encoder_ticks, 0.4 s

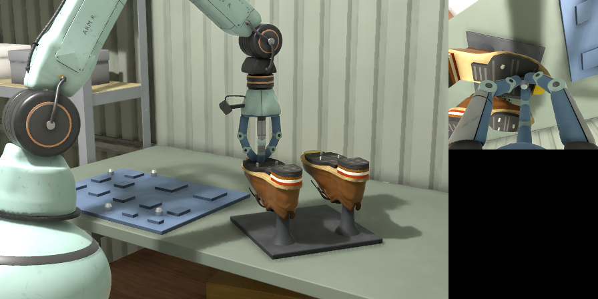R joints 24 16 106 5 49 -64, 408 -186 950, 0 0 -100, 80 60 0, 12, tips 0 -13 146, 15 3 146, -9 11 146. Torso joints 232. Base. Camera -780 -983 1295, 78 59 -23, 60 -80 -1
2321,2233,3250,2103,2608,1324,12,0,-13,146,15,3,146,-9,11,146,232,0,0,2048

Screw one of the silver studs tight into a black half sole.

2320,2232,3250,2102,2613,1791,0,0,-1,140,-8,4,135,0,-7,137,232,0,0,2048
